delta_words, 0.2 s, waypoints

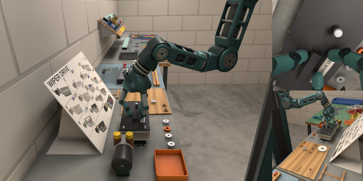R -1 375 679, 0 100 0, 100 0 -2, 36, tips 0 -26 152, 23 13 152, -23 14 152. Base. Camera 1329, -1 39 92, 100 2 0

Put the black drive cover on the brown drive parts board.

R down 1 tipaway 0 close 8t500505500i496498500m504498500 B500500500
